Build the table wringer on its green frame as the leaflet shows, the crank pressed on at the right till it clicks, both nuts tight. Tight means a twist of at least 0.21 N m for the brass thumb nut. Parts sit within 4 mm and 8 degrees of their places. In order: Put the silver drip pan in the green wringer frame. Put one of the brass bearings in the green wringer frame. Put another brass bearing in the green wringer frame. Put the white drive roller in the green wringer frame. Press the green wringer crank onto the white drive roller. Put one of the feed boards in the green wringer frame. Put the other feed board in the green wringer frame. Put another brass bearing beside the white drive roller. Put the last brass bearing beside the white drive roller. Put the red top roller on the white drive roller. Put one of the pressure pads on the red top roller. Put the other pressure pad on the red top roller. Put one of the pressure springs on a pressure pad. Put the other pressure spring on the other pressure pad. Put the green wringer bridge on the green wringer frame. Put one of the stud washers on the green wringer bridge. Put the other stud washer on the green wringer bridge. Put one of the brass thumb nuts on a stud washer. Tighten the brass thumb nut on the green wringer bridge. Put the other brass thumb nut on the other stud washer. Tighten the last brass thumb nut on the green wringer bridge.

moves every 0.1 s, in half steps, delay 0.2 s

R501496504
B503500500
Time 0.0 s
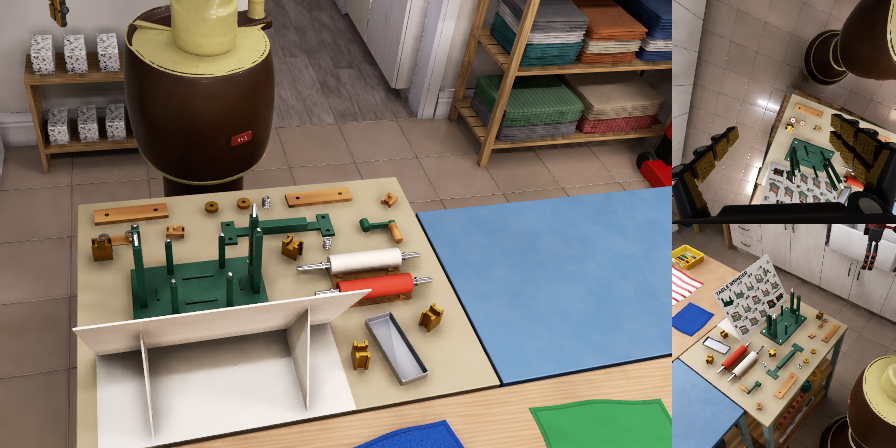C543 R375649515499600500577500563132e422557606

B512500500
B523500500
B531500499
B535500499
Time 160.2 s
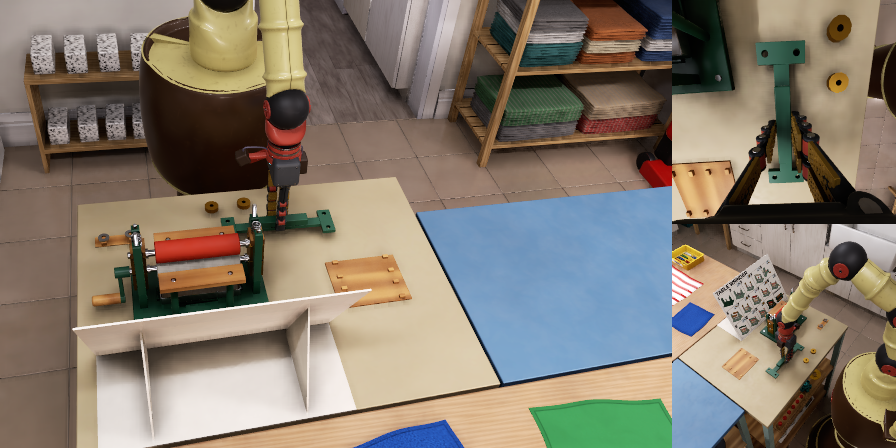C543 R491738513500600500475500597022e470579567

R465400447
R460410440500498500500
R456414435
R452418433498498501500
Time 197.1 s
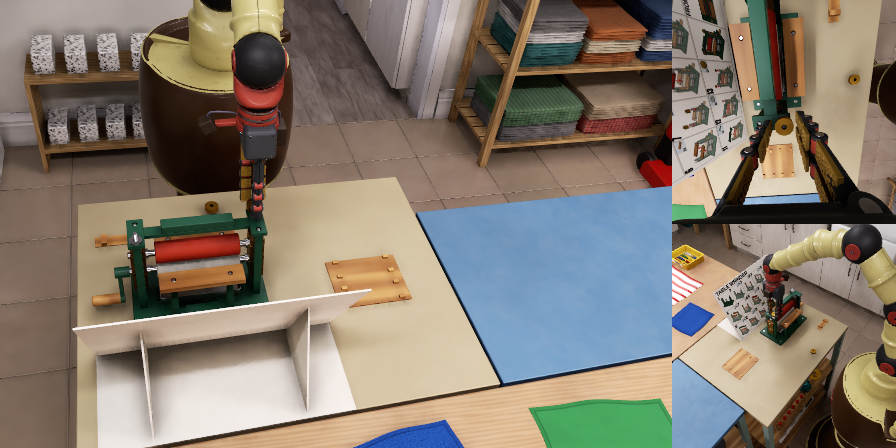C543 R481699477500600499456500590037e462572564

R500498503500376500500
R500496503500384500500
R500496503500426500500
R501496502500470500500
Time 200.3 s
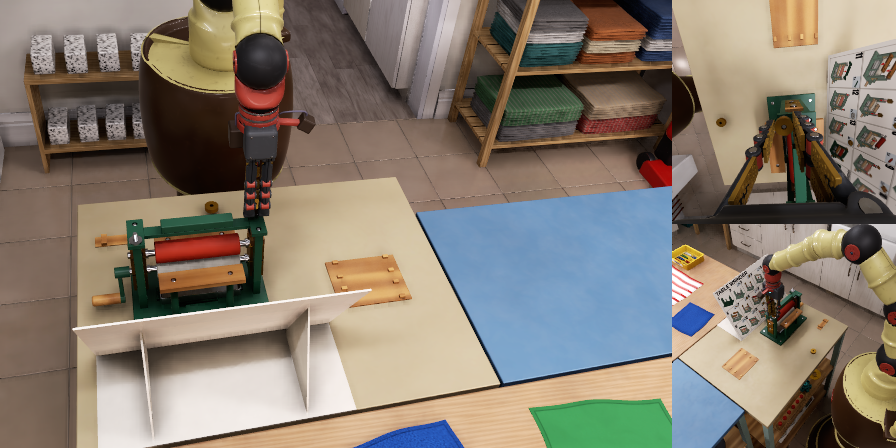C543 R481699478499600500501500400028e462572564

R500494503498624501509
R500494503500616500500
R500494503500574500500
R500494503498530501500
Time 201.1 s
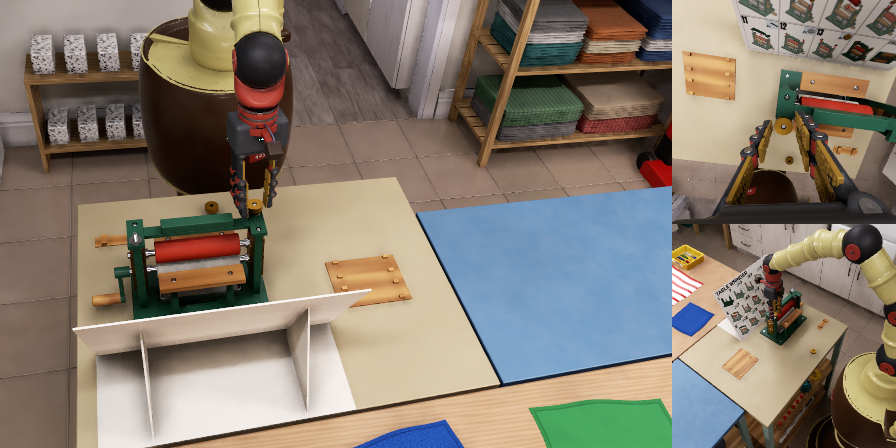C543 R481699477499600499410499456037e462572564

R500498503500450500500
R501498504500400500500
R501496504500376500500
R501496504500376500500
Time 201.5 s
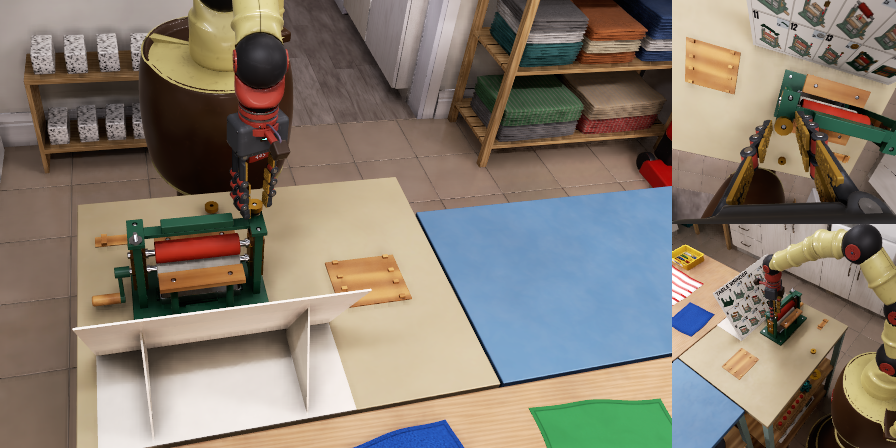C543 R481699477499600499430499428037e462572564

R500496503500376500500
R500498503500376500500
R500498503500376500500
R500498503500376500500
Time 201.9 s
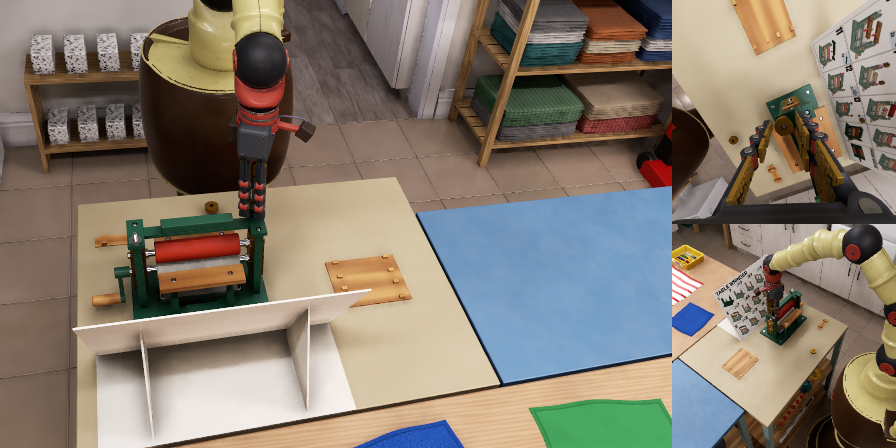C543 R481699477500600499513499401037e462572564

R500496503500374500500
R500496503500374500500
R500496503500376500500
R500498503498376501500
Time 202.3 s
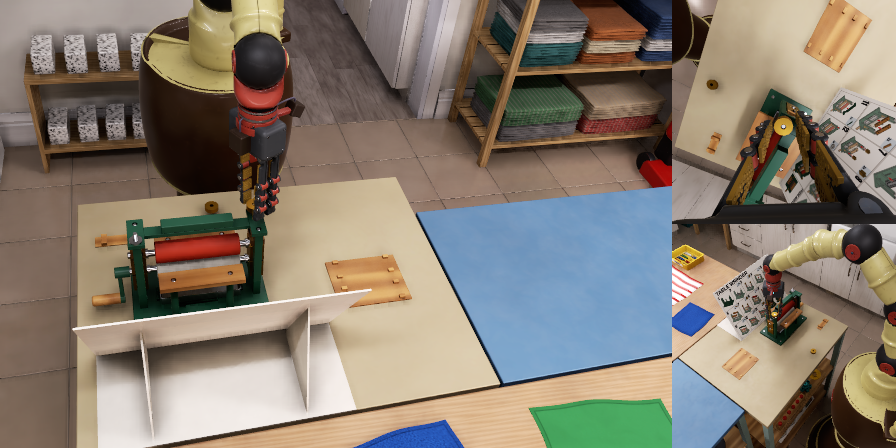C543 R481699477500600499586500449037e461572564

R500496503498376501500
R501496504500376500500
R501496504501376502500
R500498503498376501500
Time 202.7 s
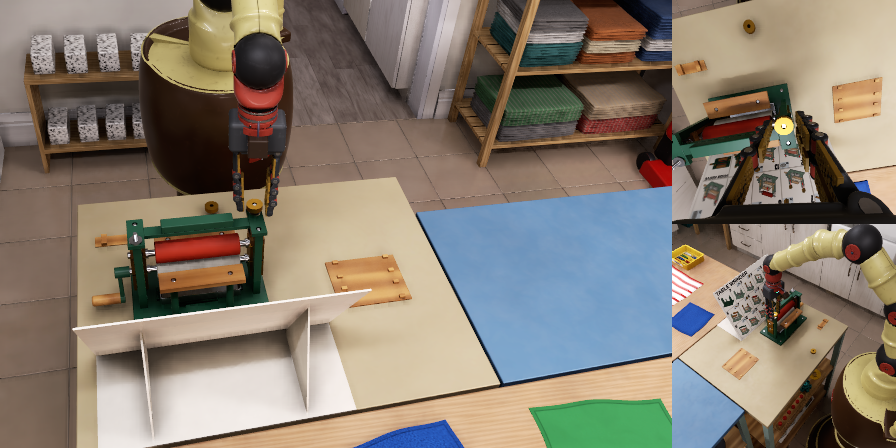C543 R481699477500600499594500535037e461572564

R500496503498376501500
R500496503500376500500
R500496503500376500500
R500498503500376500500
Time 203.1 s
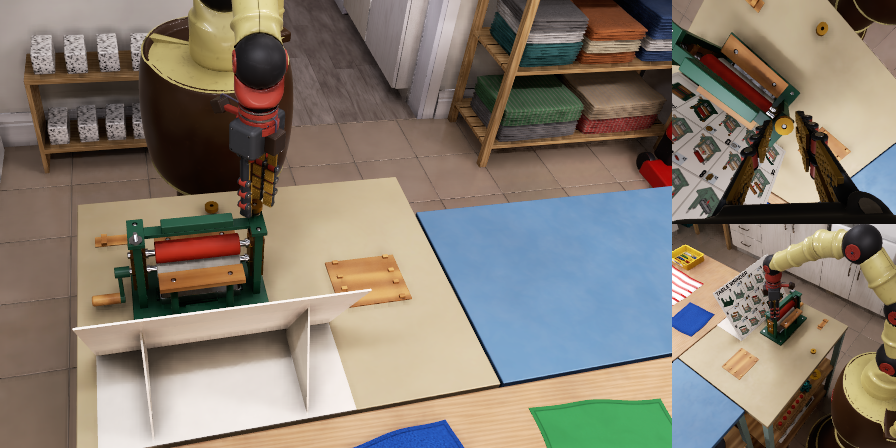C543 R481699478500600499532501595037e462572564

R500496503500374500500
R501496504500374500500
R501496502498376501500
R500496503498376501477
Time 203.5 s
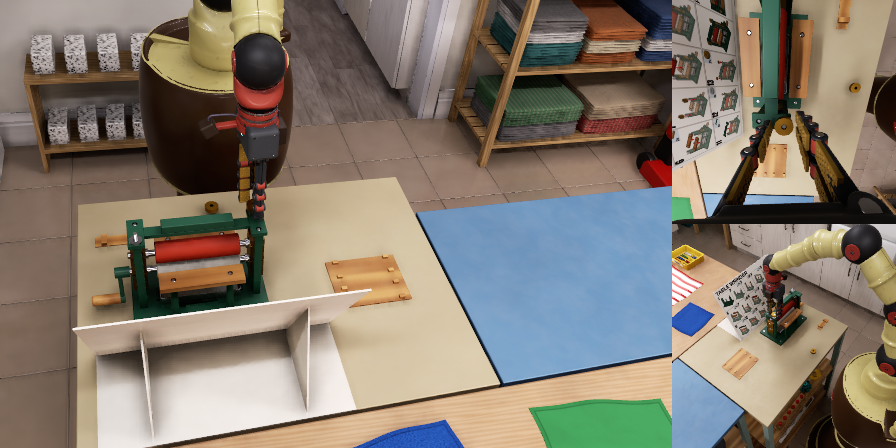C543 R481699477500600500445500584037e462572563

R501496504500376500500
R501496504500384500500
R500498503500426500500
R500496503500470500500
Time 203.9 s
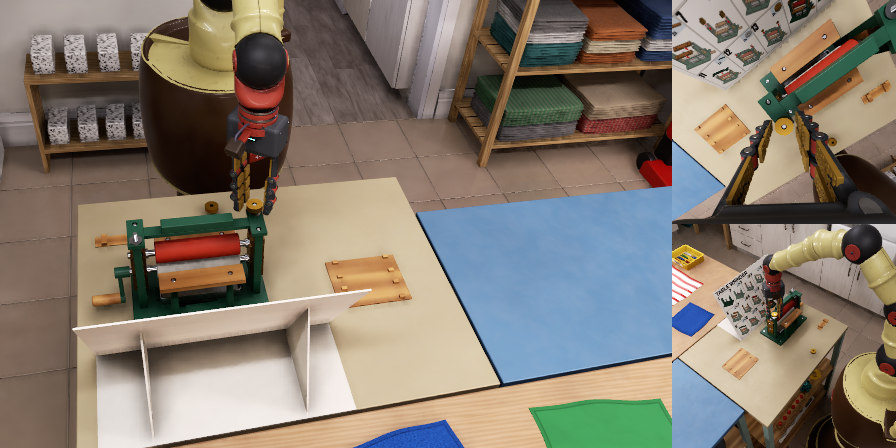C543 R481699478499600499401499512037e462572564

hold
hold
hold
hold
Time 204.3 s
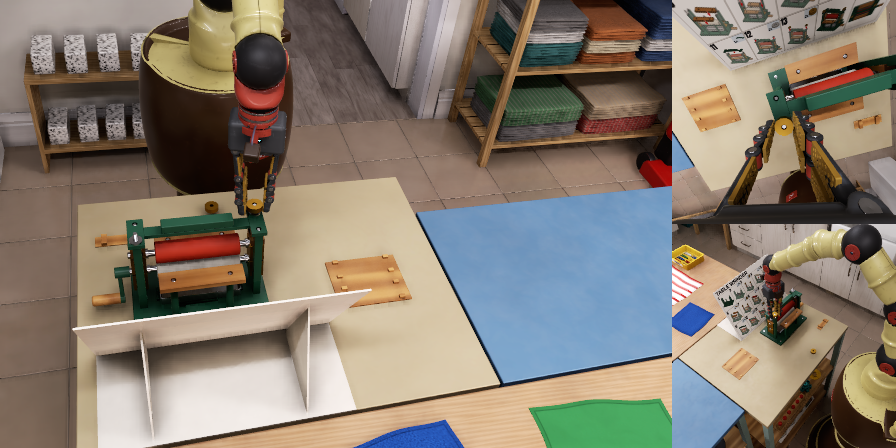C543 R481699477499600500400499498028e462572564

R500496503500550500500
R500496503500600500500
R500496503499624498500
R500496503500624500500
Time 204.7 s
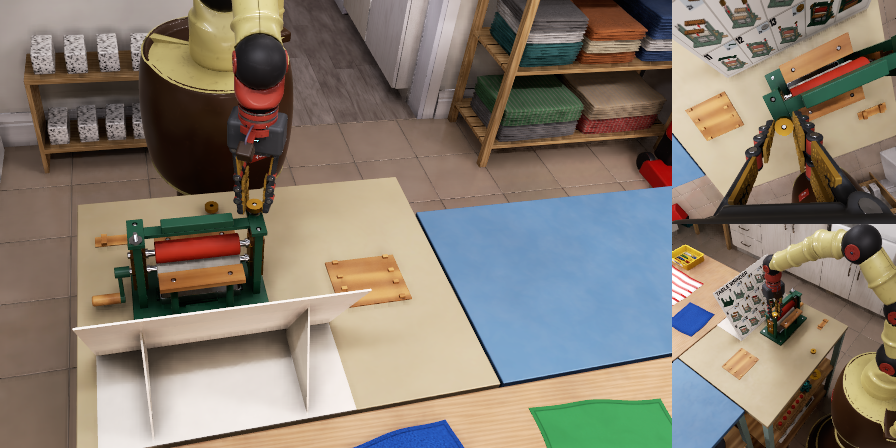C543 R481699477500600500405500532028e462573563

R500496503500624500500
R500496503500624500500
R500496503500624500500
R500496503500626500500
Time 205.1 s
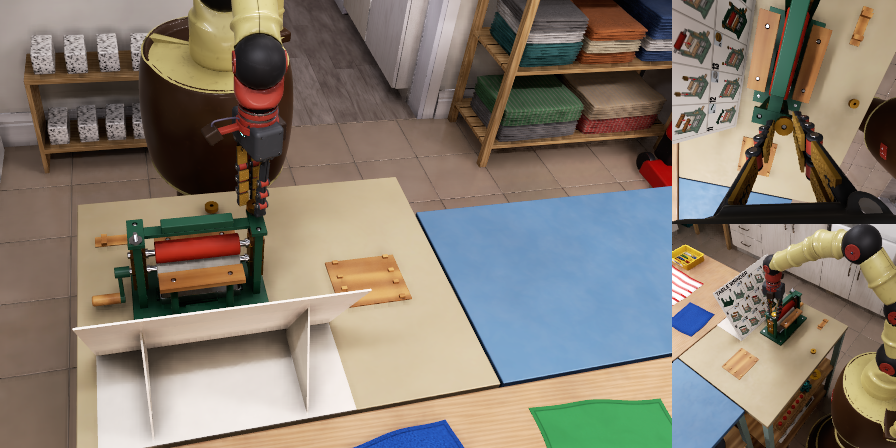C543 R481699477500600500466500594028e462573563

R501496502500626500500
R501496502500624500500
R501496502500624500500
R501496502500624500500
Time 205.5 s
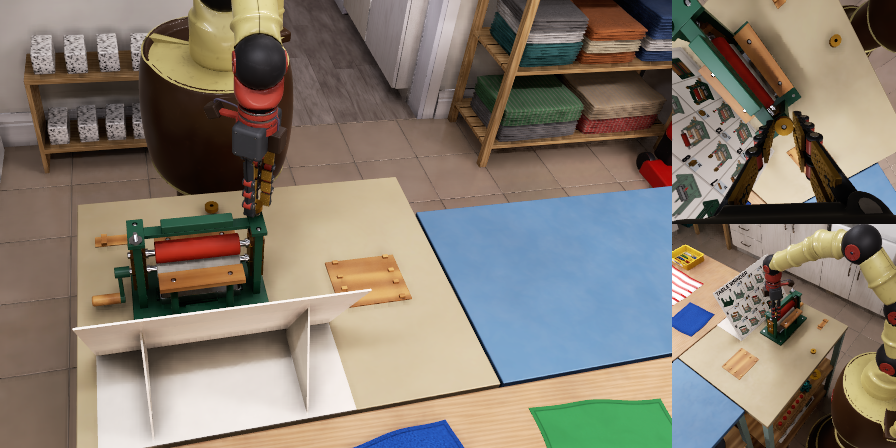C543 R481700478500600500552500585028e462573563

R501494502500624500500
R501494502497624500500
R501494502497624500500
R501494502500626500500
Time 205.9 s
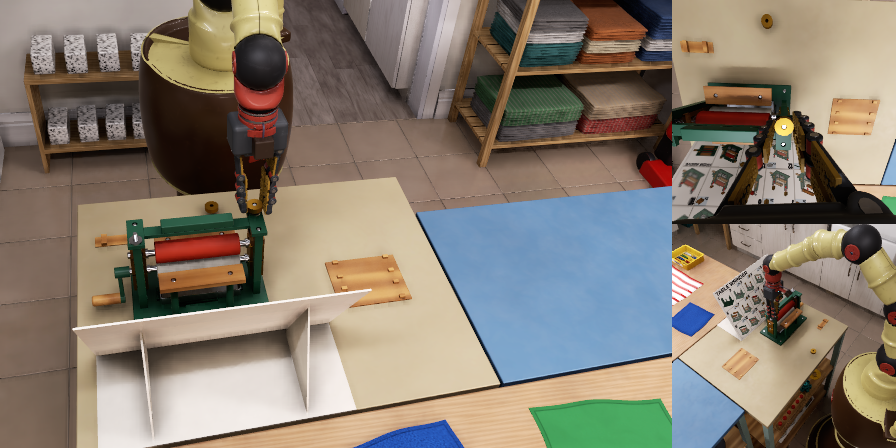C543 R481700478500600500599500513028e462573563

R501494502500626500500
R501494502499624498500
R501494502497624500500
R501494502498624501500
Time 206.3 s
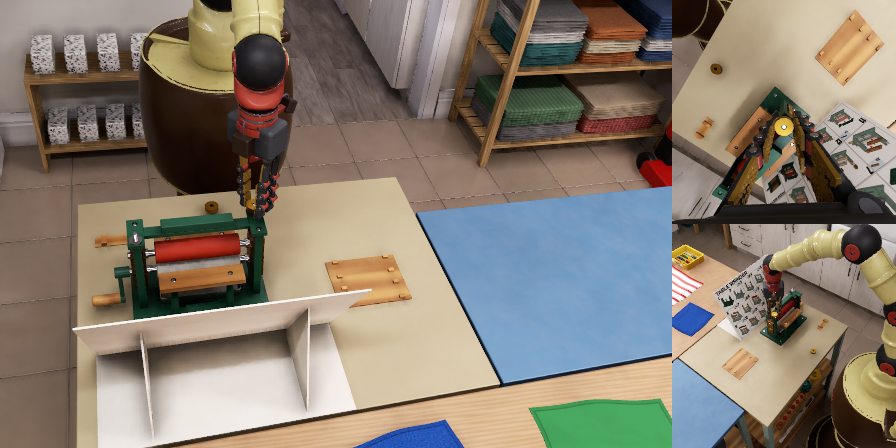C543 R481700478500600500572500430028e462573563

R500494503498624501500
R500494503499624498500
R500494503499626498500
R500494503498626501514
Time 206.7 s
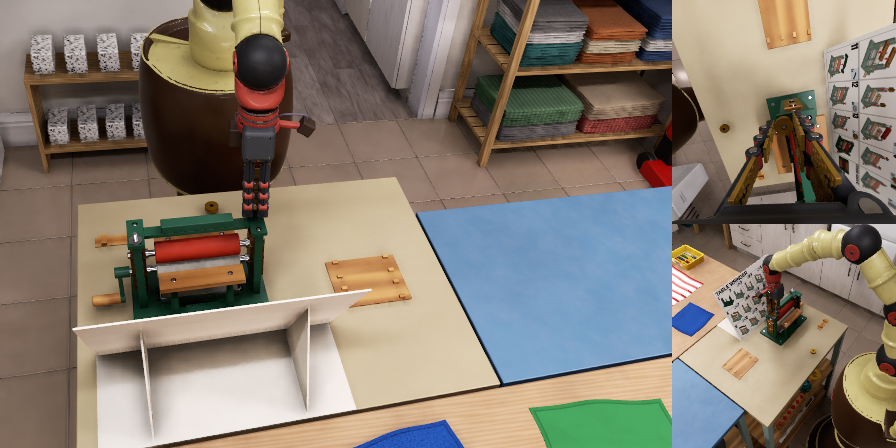C543 R481700478500600500491500400028e462573563

R500494503498624501509
R500494503500616500500
R500494503499574498500
R500498503498530501500
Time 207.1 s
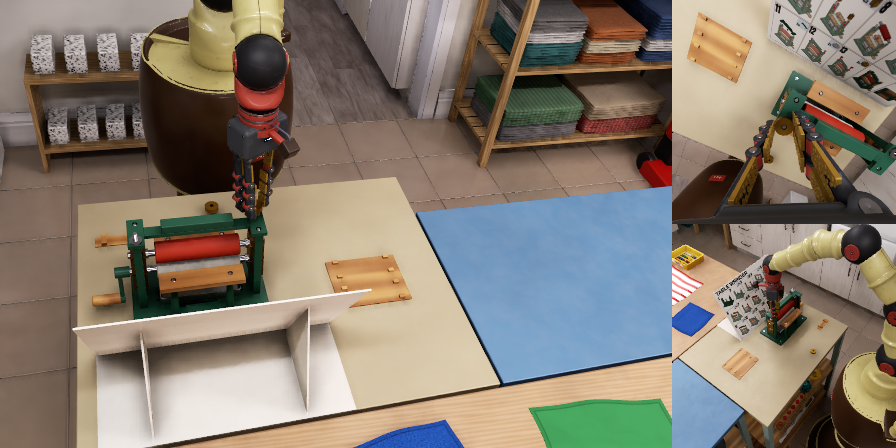C543 R481699477500600500417500444032e462572564

hold
hold
R501496504
hold
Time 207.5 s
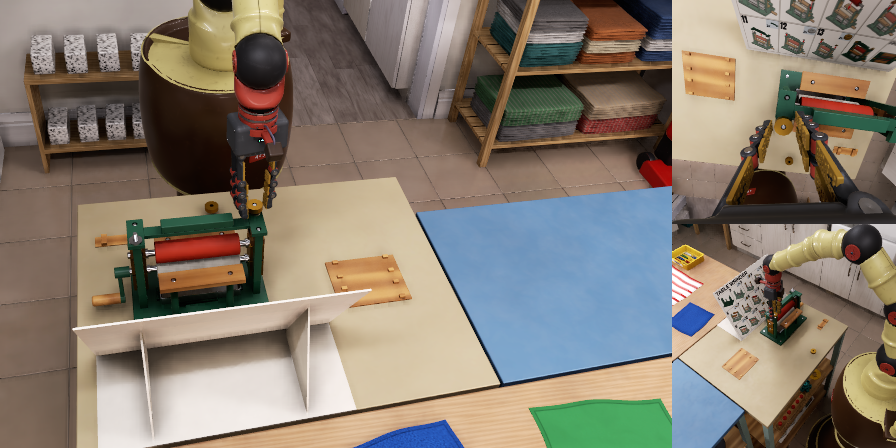C543 R481699477499600499411499455037e462573564

hold
hold
hold
R500498503500450500500
R500498503500400500500
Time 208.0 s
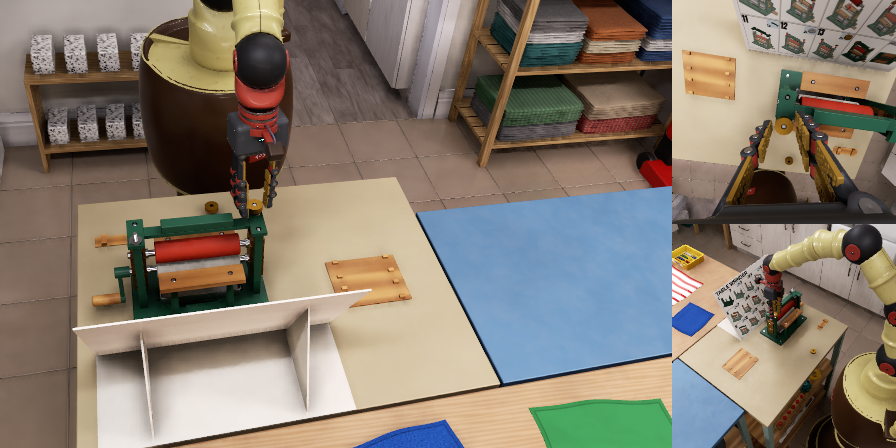C543 R481699477499600499411499455037e462572564

R501498504500376500500
R501496504500376500500
R500496503500376500500
R500496503500376500500
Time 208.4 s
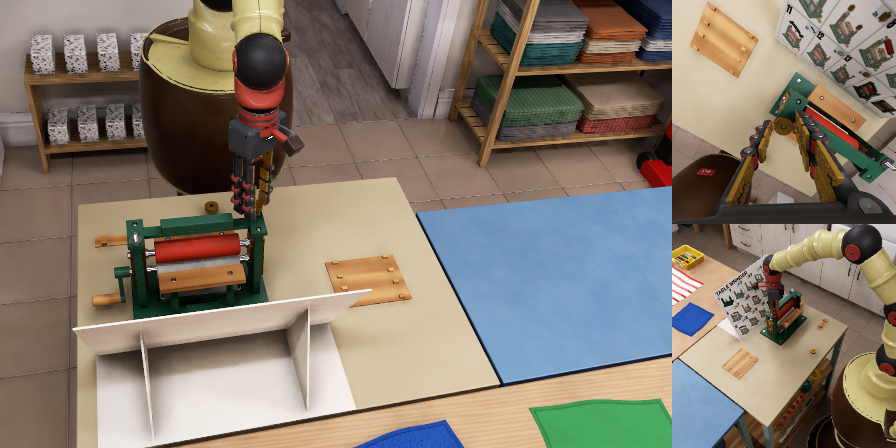C543 R481700477499600499459499409037e462572564

R500498503500376500500
R500498503500376500500
R500498503501376502500
R500496503500376500500
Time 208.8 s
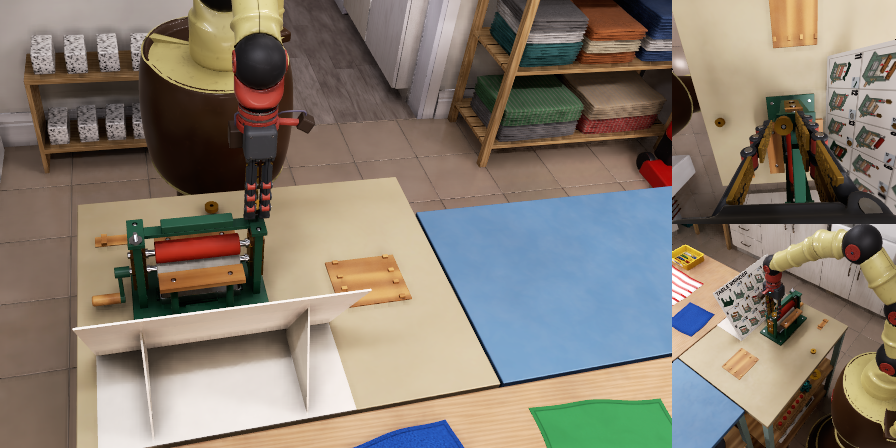C543 R481700477500600499545499411037e462572564

R501496504500376500500
R500496503500376500500
R500496503498374501500
R500496503498374501500
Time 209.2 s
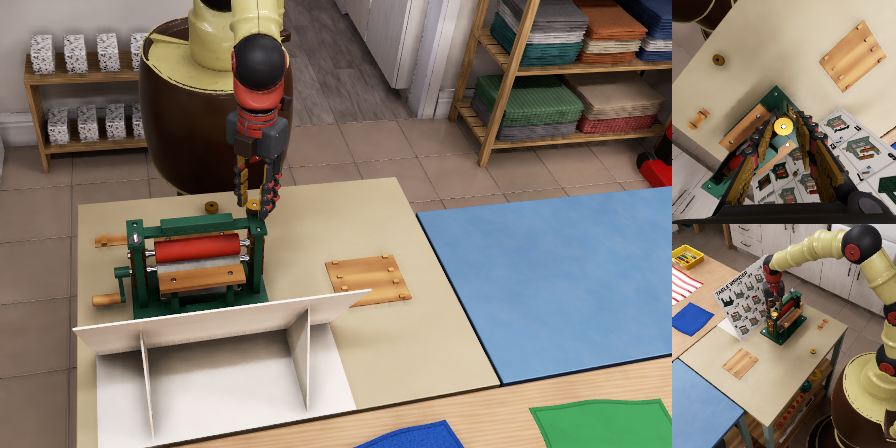C543 R481700478500600500598500479037e462573563

R501496504500376500500
R501498504500376500500
R500498503500376500500
R500496503500376500500
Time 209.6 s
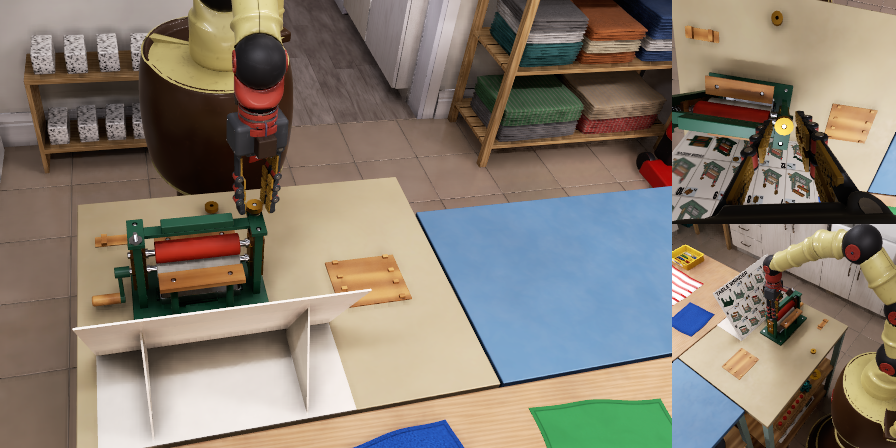C543 R481700478500600500577500564037e462573564

R500496503498376501500
R501496502498376501500
R501496504500376500500
R500496503500376500500
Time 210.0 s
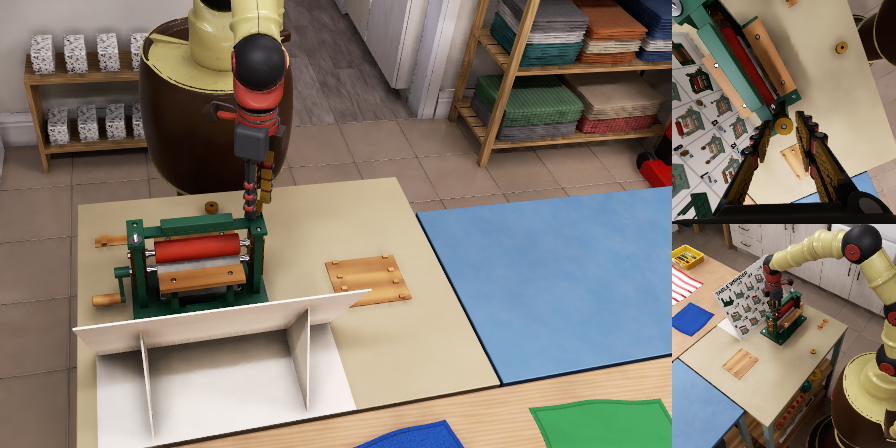C543 R481700477500600499498501600037e462573564

R500496503500376500500
R500496503498376501477
R500496503498376501500
R501496504500384500500
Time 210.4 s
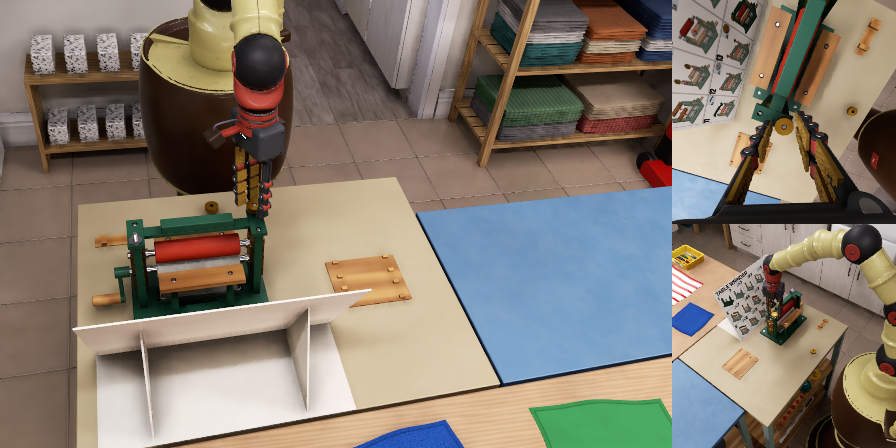C543 R481700478500600500421500561037e462573564

R501498504500424500500
hold
R500496503500496500500
hold
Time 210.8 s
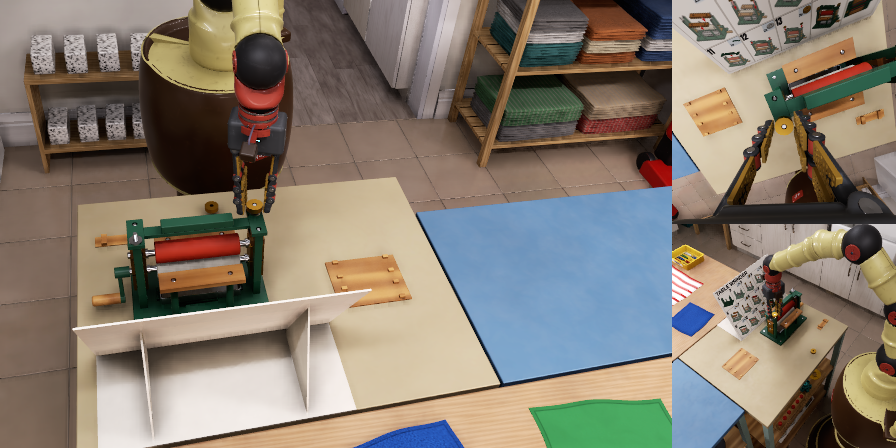C543 R481700478499600499400499499029e462572564

hold
hold
R500496503500550500500
R500496503500600500500
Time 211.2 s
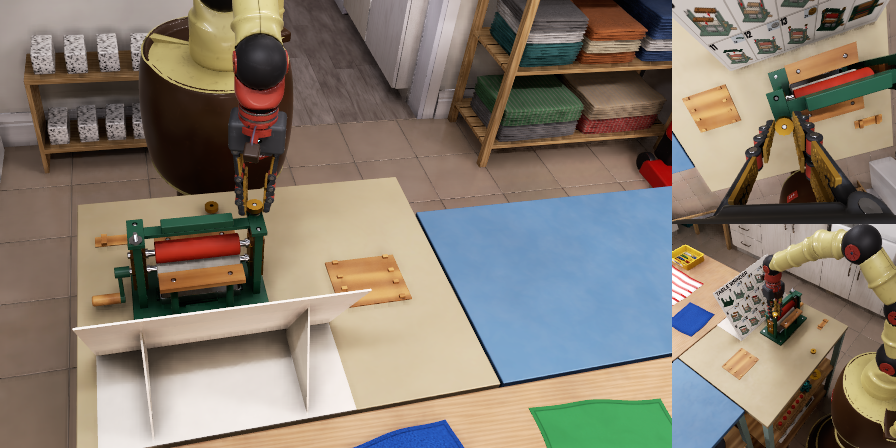C543 R481700478499600499400499499028e462573564

R500496503500622500500
R500496503500624500500
R500496503500624500500
R500496503500624500500
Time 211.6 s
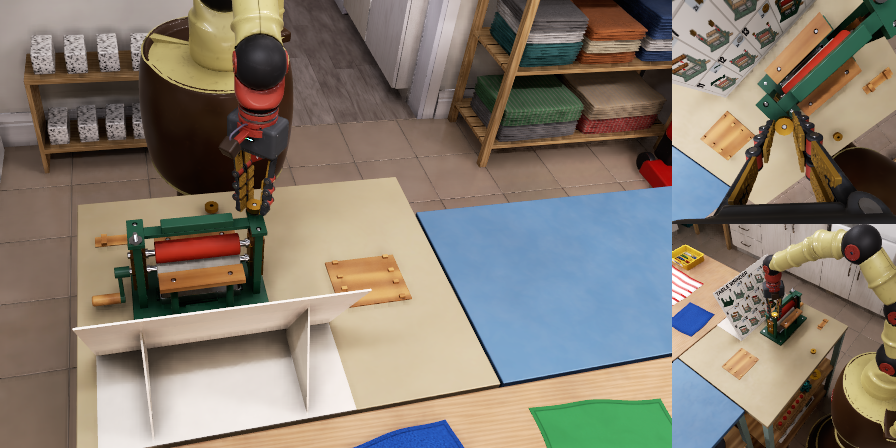C543 R481700477499600500421500561028e462573563

R500496503500624500500
R500496503500626500500
R501496504500626500500
R501496504500624500500
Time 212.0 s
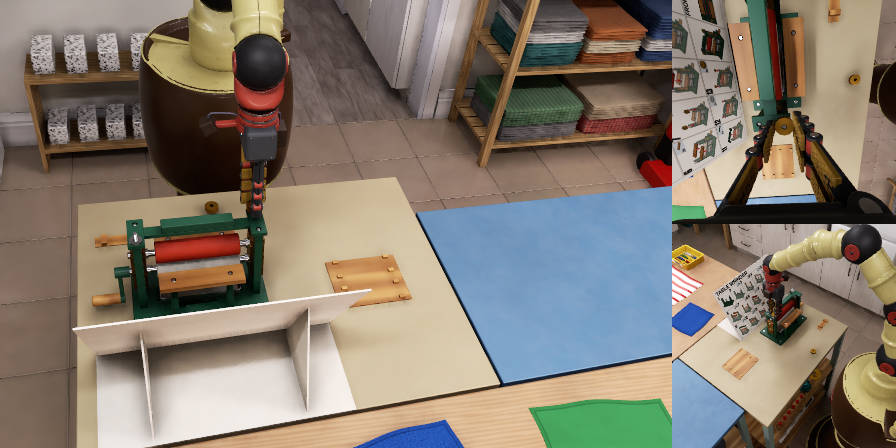C543 R481700477500600500499500600028e462573563

R501496504500624500500
R501496504500624500500
R502496503500624500500
R502496503500624500500
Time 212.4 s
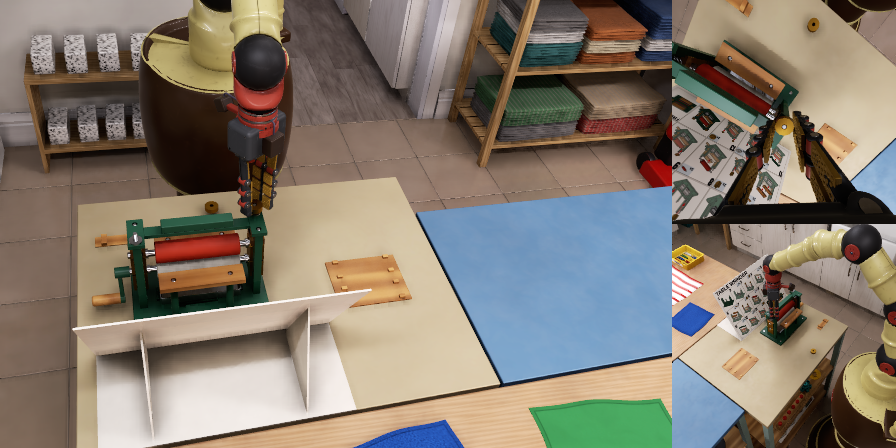C543 R481700477500600500577500563028e462573563

R501496502498624501500
R501496502498626501500
R501496502500626500500
R501496502499624498500
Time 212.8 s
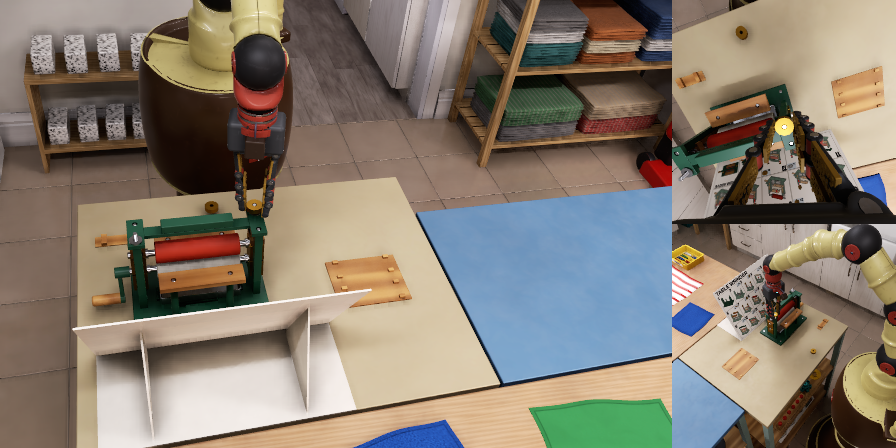C543 R481700478499600500598500479028e462573563

R501496502499624498500
R501496502498624501500
R501496502498624501500
R501496502499624498500
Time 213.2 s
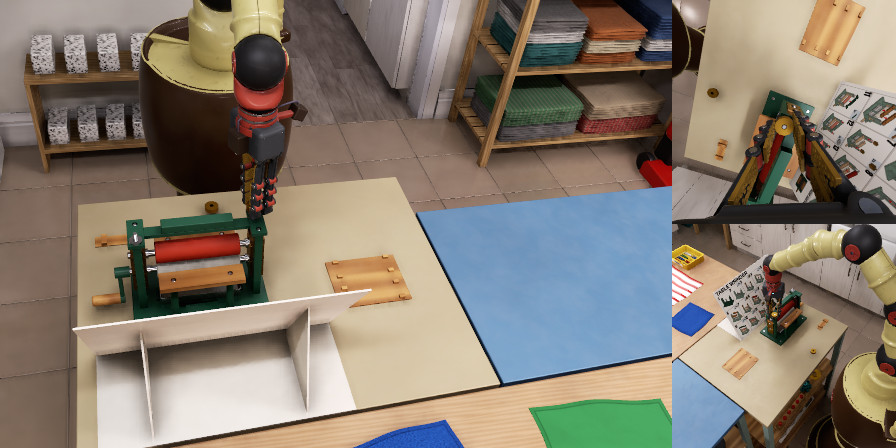C543 R481700478500600500545500411028e462573563

R501496502499624498500
R501494502499626498514
R501494502498626501509
R500494503498616501500
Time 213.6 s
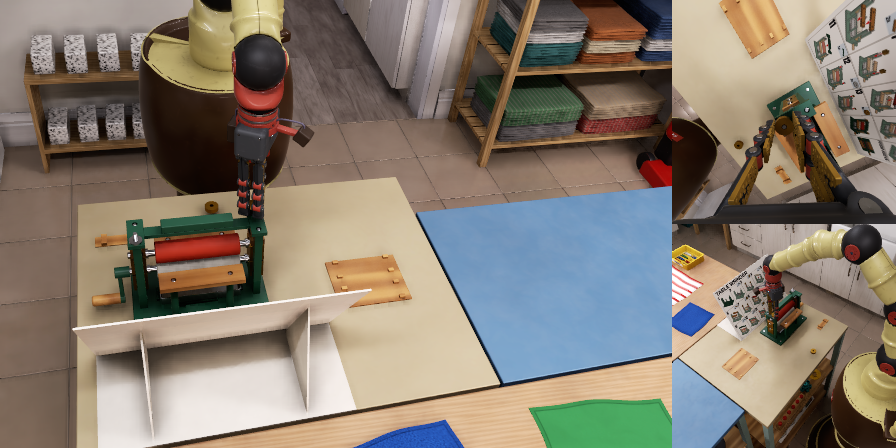C543 R481700478500600500458500409028e462573563

R500494503500574500500
R498498504500530500500
R500498503
hold
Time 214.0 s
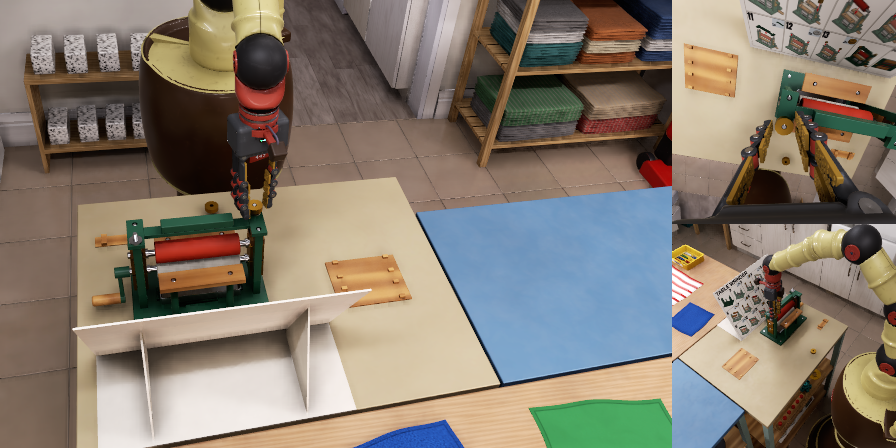C543 R481699478500600500411500455037e462573563

hold
hold
R500496503500450500500
R500496503500400500500
R500498503500376500500
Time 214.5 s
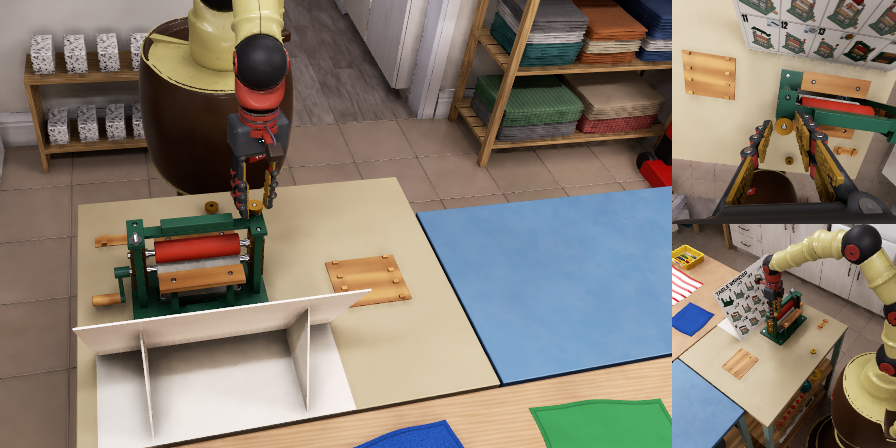C543 R481700477499600500412499453037e462573563

R500498503500376500500
R501498504500376500500
R501496504500376500500
R500496503500376500500
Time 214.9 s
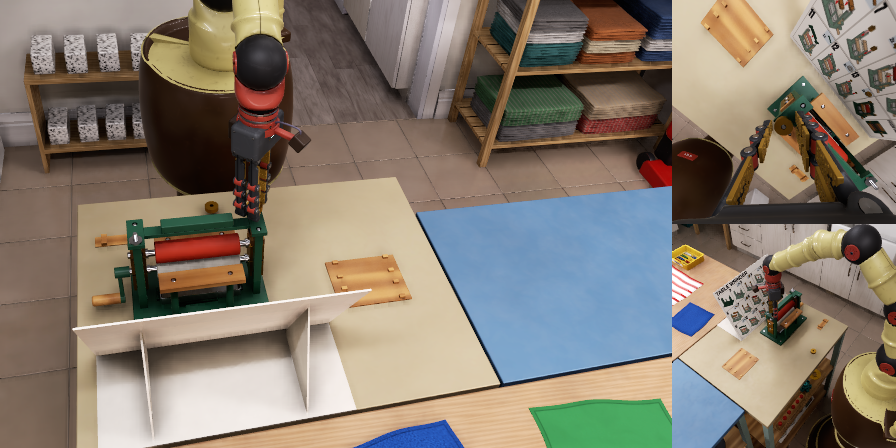C543 R481700477499600499480499402037e462573563

R500496503500376500500
R500498503500376500500
R500498503500374500500
R500498503500374500500
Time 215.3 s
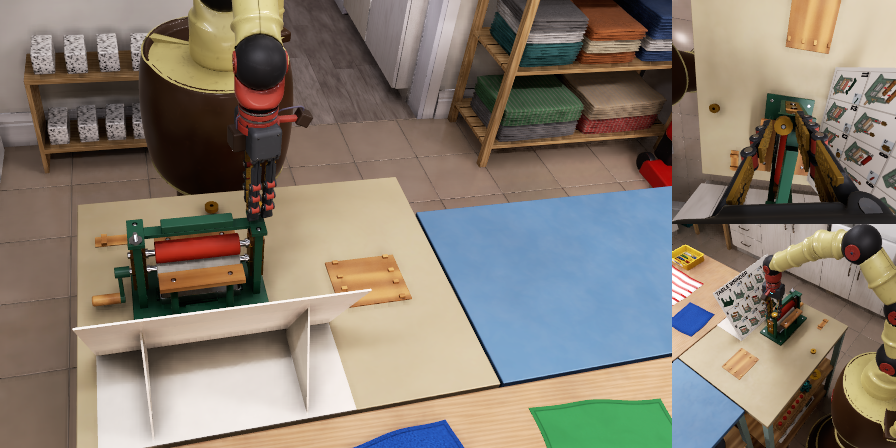C543 R481700477500600499564500423037e462573564

R500496503500376500500
R500496503500376500500
R500496503498376501500
R501496504498376501500
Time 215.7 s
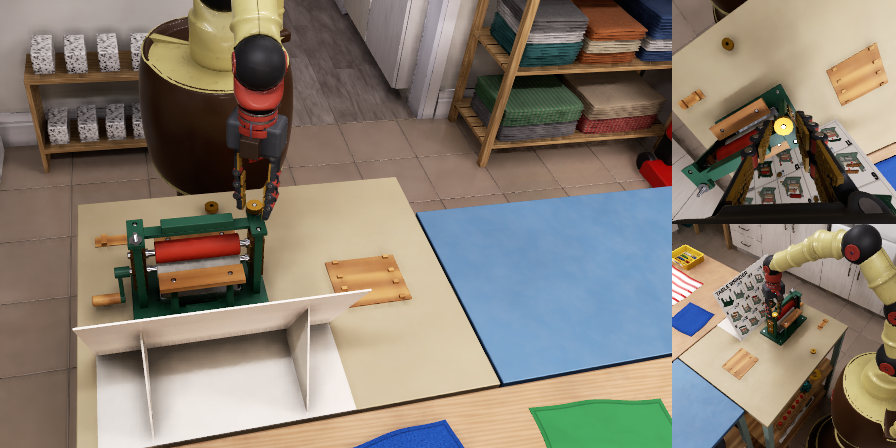C543 R481700477500600499600500502037e462573563

R501496504500376500500
R501498504501376502500
R500498503498376501500
R500496503500376500500
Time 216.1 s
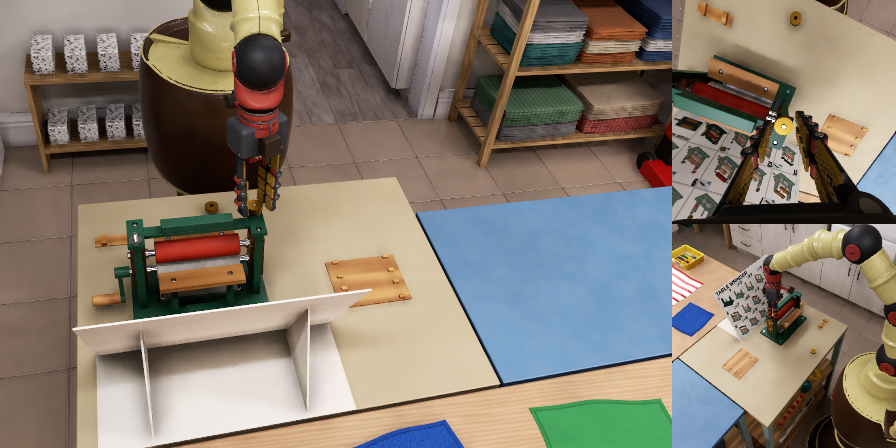C543 R481700478500600500561500579037e462573563

R500494503500376500500
R500496503500376500500
R500498503498376501500
R500498503498376501500
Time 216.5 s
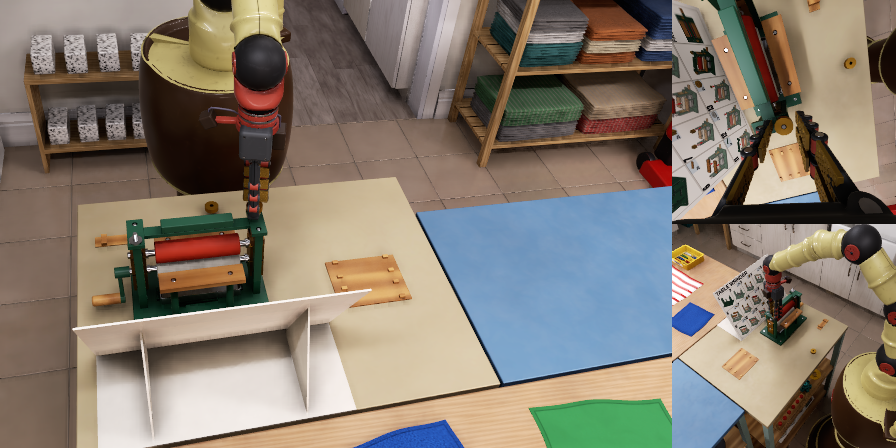C543 R481700477500600500476500597037e462573563

R501496504500376500477
R501496504500376500500
R500496503500384500500
R500496503500424500500
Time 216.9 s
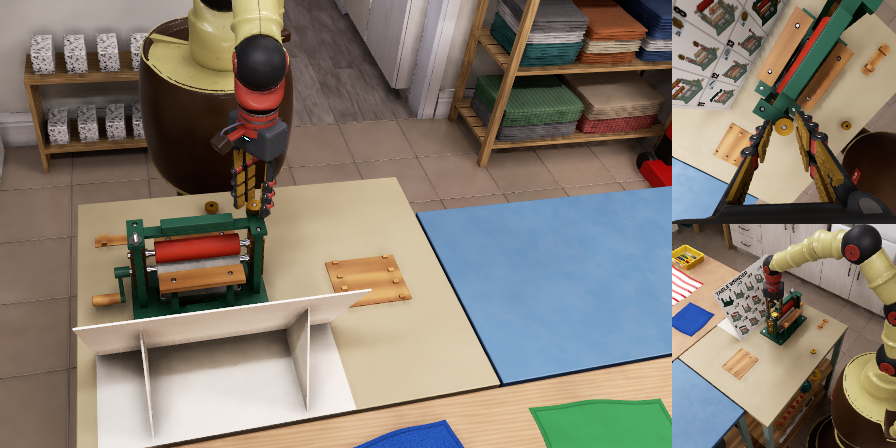C543 R481700478499600500409500542037e462573563

R500496503500470500500
hold
hold
hold
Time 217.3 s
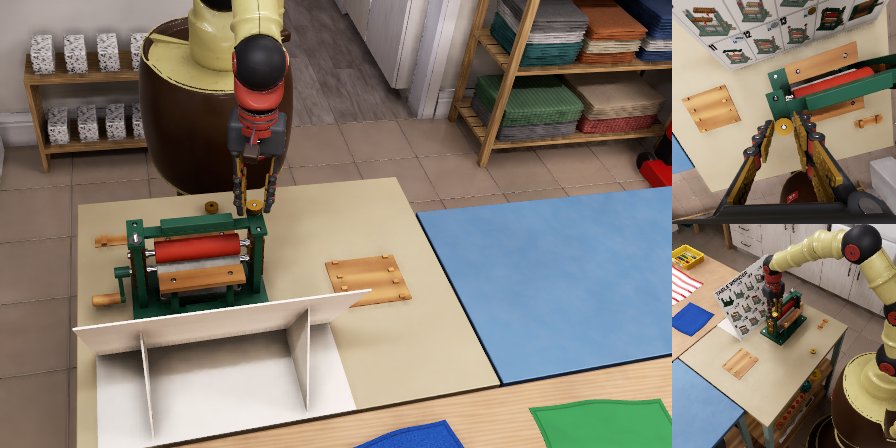C543 R481700477500600499400500498029e462573563

hold
R500496503500550500500
R500496503500600500500
R500496503500622500500
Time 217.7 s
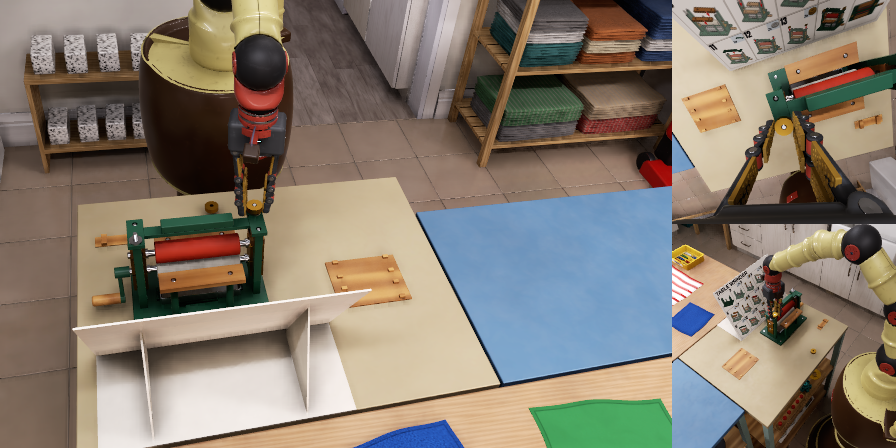C543 R481700477500600499400500501028e462573563

R500496503500624500500
R500496503500624500500
R500496503500624500500
R500496503500624500500
